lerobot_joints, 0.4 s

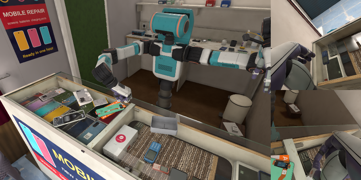R joints 95 18 -81 57 119 -96 -83, 573 -35 1022, 3 -4 -100, -59 81 -5, 0, tips 17 41 104, 20 50 101, 7 33 70, -8 29 64, -17 31 57. L joints 124 84 -75 97 79 -102 26, 420 520 1240, 0 0 -100, -94 -34 0, 93, tips 15 10 122, 21 -103 119, 4 -105 123, -13 -106 119, -28 -102 98. Torso joints 374. Camera 1127 380 1550, -72 -44 -54, -52 85 0
{"right_j1.pos": 94.8, "right_j2.pos": 18.1, "right_j3.pos": -80.9, "right_j4.pos": 57.0, "right_j5.pos": 119.5, "right_j6.pos": -95.5, "right_j7.pos": -83.4, "right_grip.pos": 0, "right_thumb_x.pos": 16.9, "right_thumb_y.pos": 41.0, "right_thumb_z.pos": 103.6, "right_index_x.pos": 20.2, "right_index_y.pos": 50.4, "right_index_z.pos": 101.3, "right_middle_x.pos": 6.8, "right_middle_y.pos": 32.5, "right_middle_z.pos": 70.0, "right_ring_x.pos": -8.0, "right_ring_y.pos": 29.0, "right_ring_z.pos": 64.2, "right_little_x.pos": -17.4, "right_little_y.pos": 30.7, "right_little_z.pos": 56.9, "left_j1.pos": 124.4, "left_j2.pos": 84.4, "left_j3.pos": -75.0, "left_j4.pos": 96.7, "left_j5.pos": 78.8, "left_j6.pos": -102.0, "left_j7.pos": 26.1, "left_grip.pos": 100, "left_thumb_x.pos": 15.0, "left_thumb_y.pos": 9.7, "left_thumb_z.pos": 122.0, "left_index_x.pos": 21.2, "left_index_y.pos": -103.4, "left_index_z.pos": 119.0, "left_middle_x.pos": 4.0, "left_middle_y.pos": -104.9, "left_middle_z.pos": 122.9, "left_ring_x.pos": -12.5, "left_ring_y.pos": -105.6, "left_ring_z.pos": 119.4, "left_little_x.pos": -28.4, "left_little_y.pos": -101.5, "left_little_z.pos": 98.4, "t1.pos": 373.5}

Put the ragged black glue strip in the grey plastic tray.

{"right_j1.pos": 94.4, "right_j2.pos": 8.1, "right_j3.pos": -79.8, "right_j4.pos": 52.5, "right_j5.pos": 118.0, "right_j6.pos": -88.6, "right_j7.pos": -74.0, "right_grip.pos": 0, "right_thumb_x.pos": 18.7, "right_thumb_y.pos": 50.4, "right_thumb_z.pos": 98.0, "right_index_x.pos": 21.4, "right_index_y.pos": 43.8, "right_index_z.pos": 96.6, "right_middle_x.pos": 6.8, "right_middle_y.pos": 32.5, "right_middle_z.pos": 69.7, "right_ring_x.pos": -8.2, "right_ring_y.pos": 29.1, "right_ring_z.pos": 62.9, "right_little_x.pos": -16.3, "right_little_y.pos": 30.8, "right_little_z.pos": 58.3, "left_j1.pos": 124.4, "left_j2.pos": 84.4, "left_j3.pos": -75.0, "left_j4.pos": 96.7, "left_j5.pos": 78.8, "left_j6.pos": -102.0, "left_j7.pos": 26.1, "left_grip.pos": 100, "left_thumb_x.pos": 15.0, "left_thumb_y.pos": 9.7, "left_thumb_z.pos": 122.0, "left_index_x.pos": 21.2, "left_index_y.pos": -103.4, "left_index_z.pos": 119.0, "left_middle_x.pos": 4.0, "left_middle_y.pos": -104.9, "left_middle_z.pos": 122.9, "left_ring_x.pos": -12.5, "left_ring_y.pos": -105.6, "left_ring_z.pos": 119.4, "left_little_x.pos": -28.3, "left_little_y.pos": -101.5, "left_little_z.pos": 98.4, "t1.pos": 373.9}
